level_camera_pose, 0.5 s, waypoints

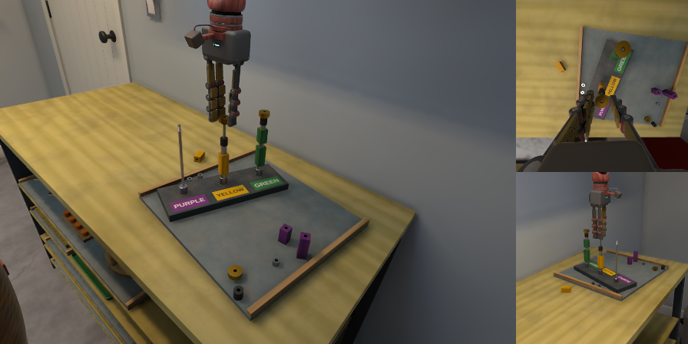R -54 276 655, 0 100 0, 79 0 -62, 33. Base. Camera 496, 4 54 84, 100 -8 0
R486569414500600500579500438033 B500500500

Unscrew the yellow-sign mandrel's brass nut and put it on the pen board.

R487569414500600500589500545033
